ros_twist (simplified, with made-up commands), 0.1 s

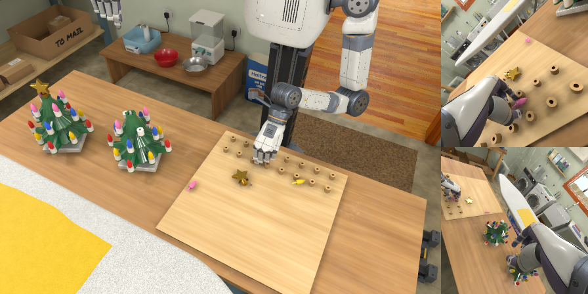R 460 -381 383, 0 0 -100, 83 56 0, 11, tips 15 29 124, 15 66 125, 7 44 75, -10 40 66, -21 39 60. L 455 103 23, 0 0 -100, -100 5 0, 11, tips 15 -28 124, 15 -65 125, 7 -44 74, -10 -40 66, -21 -39 60. Base. Camera 1127 301 843, -59 -31 -74, -46 89 0

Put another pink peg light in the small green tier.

right_twist: {linear: {x: 0.000, y: 0.000, z: 0.000}, angular: {x: 0.00, y: 0.00, z: 0.00}}
right_gripper: {position: 0.011}
right_thumb: {thumb_x: 0.000, thumb_y: 0.000, thumb_z: 0.000}
right_index: {index_x: 0.000, index_y: 0.000, index_z: 0.000}
right_middle: {middle_x: 0.000, middle_y: 0.000, middle_z: 0.000}
right_ring: {ring_x: 0.000, ring_y: 0.000, ring_z: 0.000}
right_little: {little_x: 0.000, little_y: 0.000, little_z: 0.000}
left_twist: {linear: {x: 0.000, y: 0.000, z: 0.000}, angular: {x: 0.00, y: 0.00, z: 0.00}}
left_gripper: {position: 0.001}
left_thumb: {thumb_x: 0.004, thumb_y: -0.076, thumb_z: -0.020}
left_index: {index_x: 0.011, index_y: 0.074, index_z: -0.021}
left_middle: {middle_x: 0.000, middle_y: 0.000, middle_z: 0.000}
left_ring: {ring_x: 0.001, ring_y: -0.001, ring_z: -0.009}
left_little: {little_x: 0.000, little_y: 0.000, little_z: 0.000}
cmd_vel: {linear: {x: 0.000, y: 0.000}, angular: {z: 0.00}}
